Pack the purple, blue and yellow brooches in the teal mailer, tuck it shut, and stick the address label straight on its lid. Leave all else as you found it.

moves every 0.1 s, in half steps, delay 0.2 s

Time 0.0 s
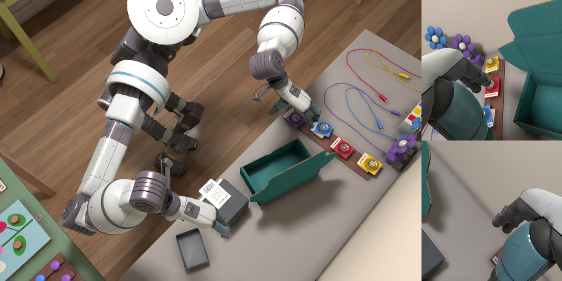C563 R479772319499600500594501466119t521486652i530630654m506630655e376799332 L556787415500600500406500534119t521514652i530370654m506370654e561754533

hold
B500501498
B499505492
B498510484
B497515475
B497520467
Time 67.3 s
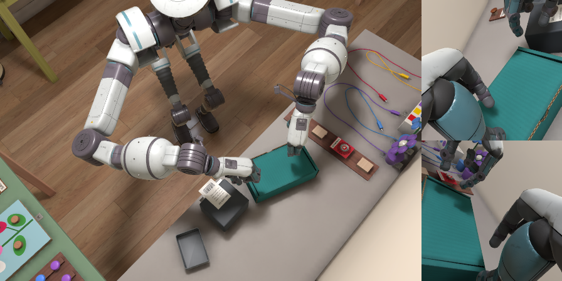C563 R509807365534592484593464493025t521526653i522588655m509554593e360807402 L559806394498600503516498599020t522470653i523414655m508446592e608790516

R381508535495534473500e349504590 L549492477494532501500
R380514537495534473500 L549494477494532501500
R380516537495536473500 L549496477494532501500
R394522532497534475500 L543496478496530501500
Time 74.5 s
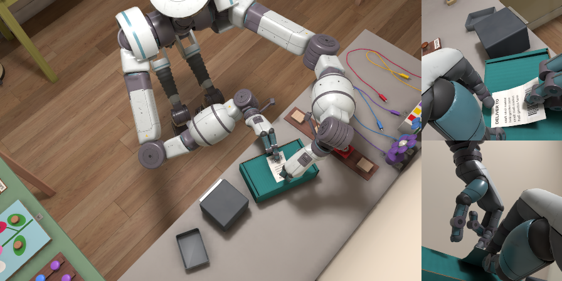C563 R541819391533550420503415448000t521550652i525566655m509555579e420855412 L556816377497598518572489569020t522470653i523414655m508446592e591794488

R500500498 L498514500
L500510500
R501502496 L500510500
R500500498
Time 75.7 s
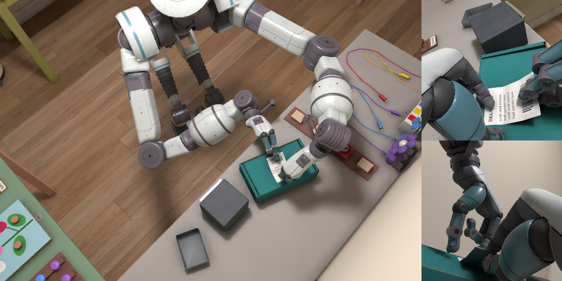C563 R541820390533550420503415448000t522549652i525565654m509556579e420855412 L556820377497598517572490569020t522470653i523415655m508446592e592797488

L502512500i499498500
L502514500
hold
hold
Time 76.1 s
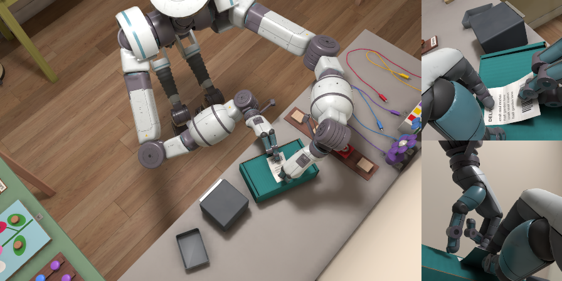C563 R541820390533550420503415448000t522549652i525565654m509556579e420855412 L555820377497599517572491569020t522470653i523415654m508446593e592797489

Rt502505499i501495498 Li499498501
Rt500502500i500498500
Rt500499500i500501500 Li499497501
hold
Rt500499500 Li499497501
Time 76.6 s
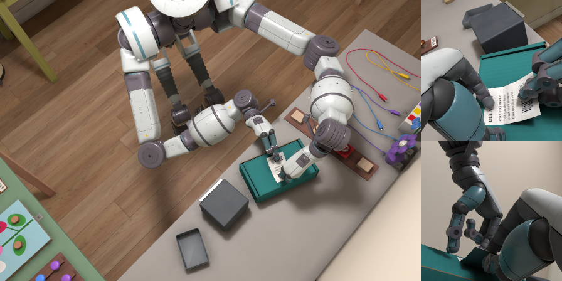C563 R541820390533550420503415448000t522549652i525566655m509556579e420855412 L555820377497599516572491569020t522470653i522415654m508446592e592797489

Rt501499500i500501500
Rt500496500i499503500
Rt500492500i499508500m500499504
Rt500490500i499508500m500496506
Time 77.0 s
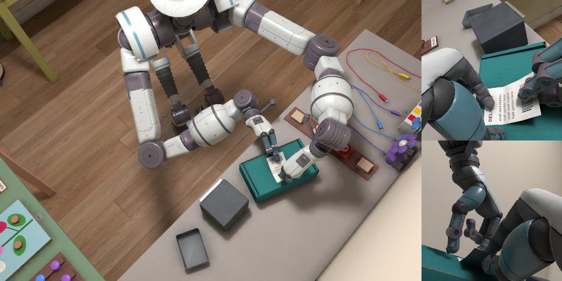C563 R541820390533550420503415448000t521548652i525567655m509556579e420855412 L556820377497599516572491569020t522470653i522414655m508446592e592797489

Rt501491500m500500506 Li499496501
Rt501493501m500500504
Ri500502500m500498505
R500502502t502497501m500498505
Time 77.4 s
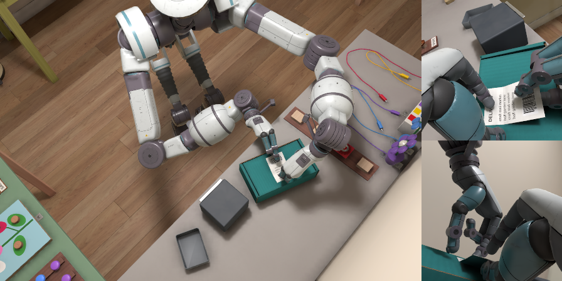C563 R541820390533550420503415448007t520537652i524575655m509554585e420855412 L555820377497599516572491569020t522470653i522415655m508446592e592797489

R499502504t502498501m500499505
R499502504500500500500 Li499495500
R501500506t501499501m500501502
R501500506m500501502e501496496
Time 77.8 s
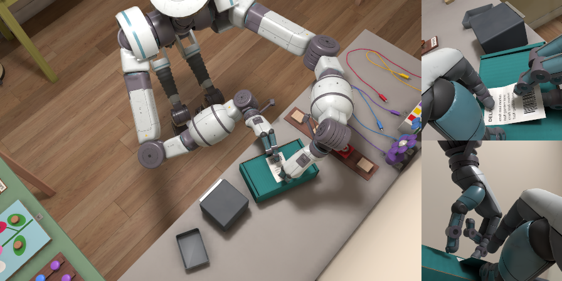C563 R541819390533550420503415448007t521537653i524576655m509553590e420856412 L555820377497599516572491569020t522470653i522415655m508446592e592797489

R501500506m500501502 Li499495501
R499500506t501499500m500501501
R499500506t501500500
R499500506
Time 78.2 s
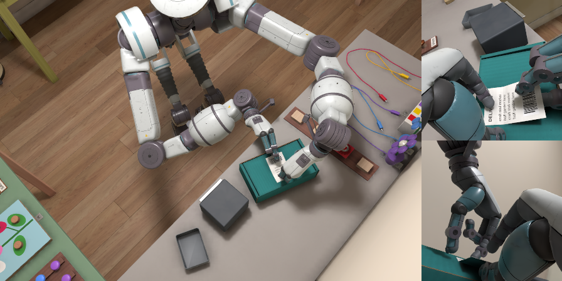C563 R541819391533550420503415448008t521537654i524576655m509554593e420855411 L556820377497599516572491569020t522470653i522414654m508446593e592797489

hold
Li499494501
R501498504t500501499
hold
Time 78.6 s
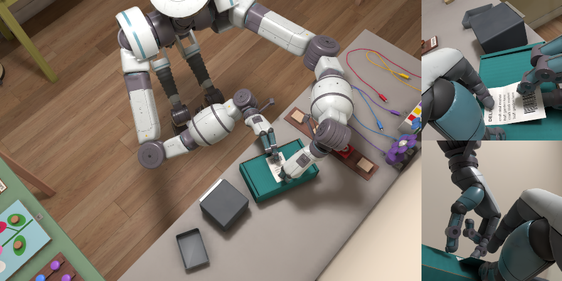C563 R541820391533550420503415448007t522537654i524576655m509554593e420855411 L556820377497599516572491569020t522470653i522414654m508446593e592797489

Rt499503500
Rt499502500 Li499495501
R500502498
R500502500
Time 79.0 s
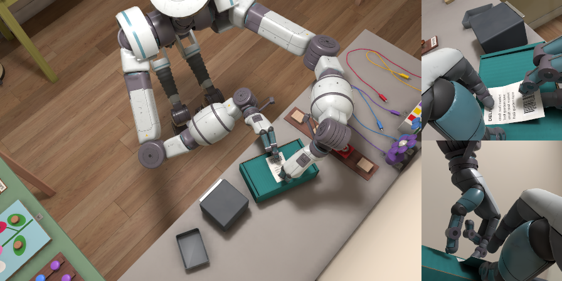C563 R541819392533550420503415448006t522539653i524576655m509554593e420855412 L556820378497599516572491569020t522470653i522414655m508446593e592797489

R500502502
R497502504
R497500504
R497500505
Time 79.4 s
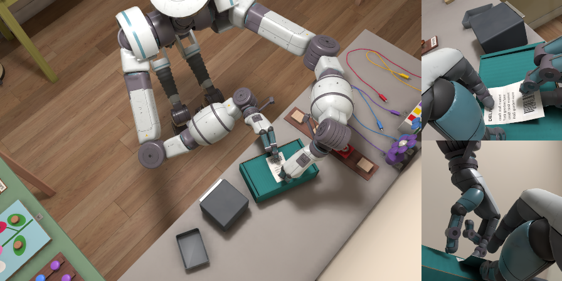C563 R540819393533550420503415448005t521540653i524576655m509554593e420855412 L556820378497599516572491569020t522470653i522414655m508446593e592797489

R496500507
R496500511
R493500517 L500512500
R491498523e502500500 L500504502
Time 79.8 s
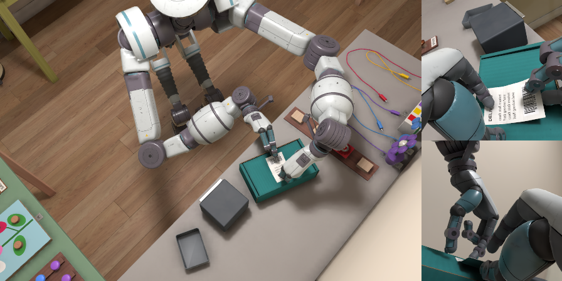C563 R539819395533550420503415448005t521540653i524576655m509554593e420856412 L556820378497599516572491569020t522470653i522414655m508446593e592797489

R484496527e498498498 L496500507
R468490528504498503500e489496496 L489500526
R449486522509496508500e469494492 L484504538
R427480506514494513500e446486485 L488510530i500499500
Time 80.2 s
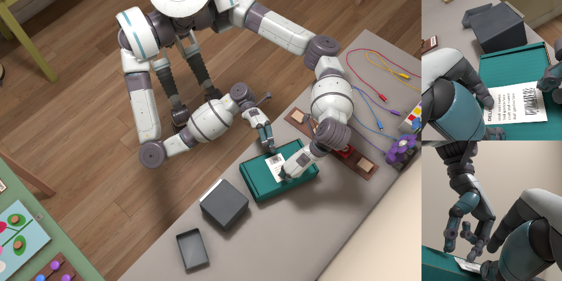C563 R537818400533550420503415448005t521540653i524576655m509554593e419856412 L555820378497598517572490569022t522470653i522411655m508446593e593797490

R416478489517492518500e428478482 L495514513i500501500
R410480480518490520500e418474482 L500516502i500502500
R409480478521490518500e416470483 L500512500i500503500
R410478480521490518500e415468485 L500506502i500503500
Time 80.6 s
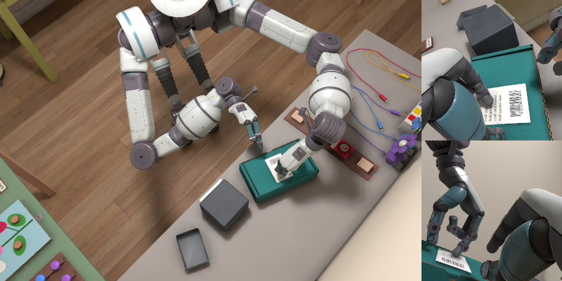C563 R521814401532561427514421440005t521540653i524576655m509554593e405852408 L553820383497599516571491569023t522470653i522409655m508446593e595798493

R416478481519492518500e421466488 L498502510i500504500
R432482484515494515500e436470491 L490500529
R453488491510496510500e454478495 L484504538i500504499
R476494495505498505500e478490498 L490510529i500502499
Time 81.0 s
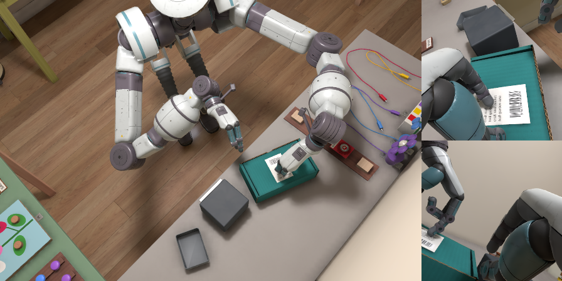C563 R503811397528574438528432432005t521540653i524576655m509554593e389846406 L553820384497598517572490569021t522470653i522412655m508446592e596798495

L498512512i500500499
L500512500i500499500
L500508500
L500502502
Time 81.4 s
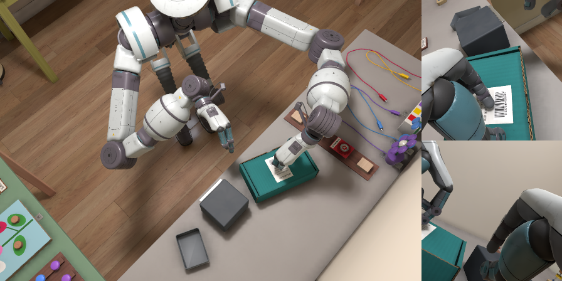C563 R498809396526577441531436430005t521540653i524576655m509554593e386845406 L551820389497599517571490569020t522471653i523415654m508446592e598799498

R502500500 L498496510i500497501
L489498526
L485500536
L489508526i499500500
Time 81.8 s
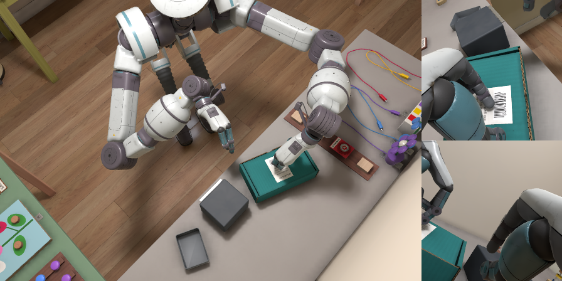C563 R499810396526577441531436430005t521540653i524576655m509554593e387844405 L550820390497598517572490569020t522470653i523414655m508446592e599799499

L496512511
hold
hold
hold
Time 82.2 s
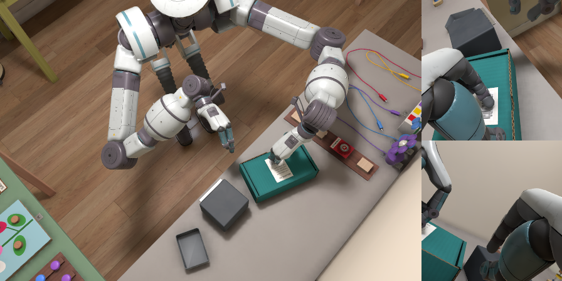C563 R499809396526576441531436430005t521540653i524576655m509554593e386844406 L548821395497599517572490569020t522470653i522414655m508446592e601801502

hold
Rt500496500i499503500 L502498500t500503501i500496500
Rt500493500i499507500 L502484500t500506501i499492500
Rt500490500i499510500 L510462500500498500500t500510500i499489499e500474498
Rt500489500i499511500 L522444502496494499500t500509500i499491500e506468509
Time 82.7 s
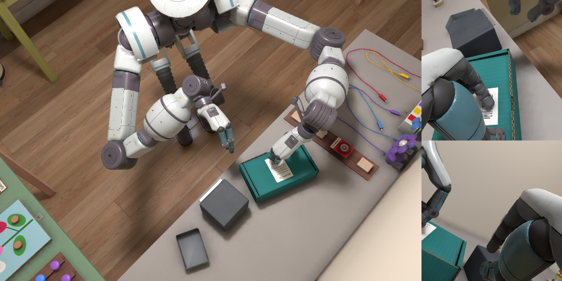C563 R499810396526577441531436430007t521538653i524578654m509554593e387845406 L548820395497598517572490569022t521472653i522412655m508446593e601800502

Rt500491500i499509500 L551440508490486498500e520470535
Ri499505500 L577444511484480499500
L597448513480476498500
L597452513480474498500t500501500
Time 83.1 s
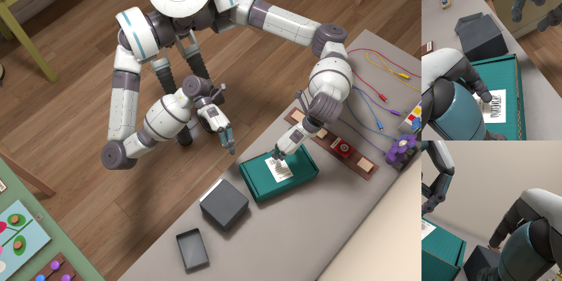C563 R498810396526577441531436430025t521527653i522590655m509554593e386845406 L555810396497599513567493574037t521481653i521402655m508446592e604794508

L579460512482478498500
L554468507486484499500
L528484504e508490520
L510496500
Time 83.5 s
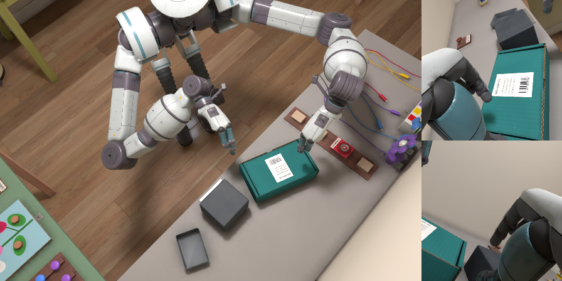C563 R499809396526577441531436430027t521525653i522590655m509554593e386845406 L573800398497600499554503584038t521482653i521401655m508446592e609794519

hold
hold
hold
hold
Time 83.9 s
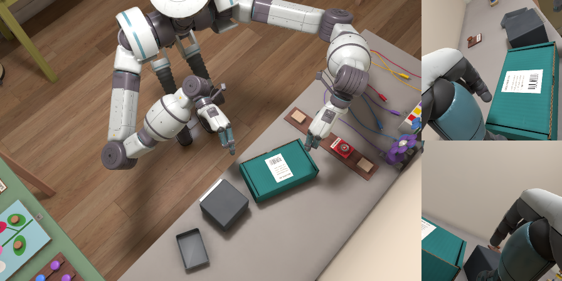C563 R499810396526577441531436430027t521525653i522590655m509554593e387845405 L575799398497600497552504585038t521482653i521401655m508446592e609793520

hold
hold
hold
hold
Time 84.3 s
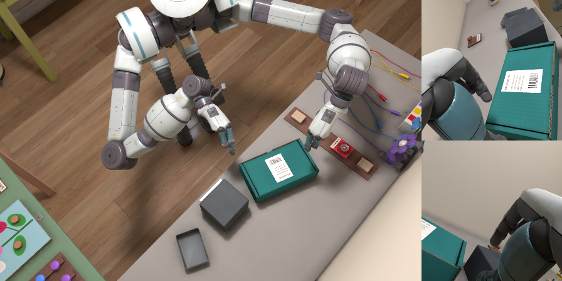C563 R499810396526577441531436430027t521525653i522590655m509554593e387845405 L575799398497600497552504585038t521482653i521401655m508446592e609793520

hold
hold
hold
hold
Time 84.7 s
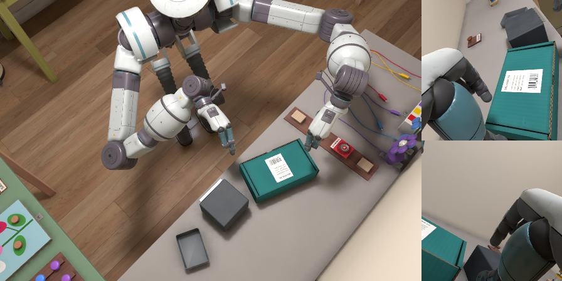C563 R499810396526577441531436430027t521525653i522590655m509554593e387845405 L575799398497600497552504585038t521482653i521401655m508446592e609793520

done
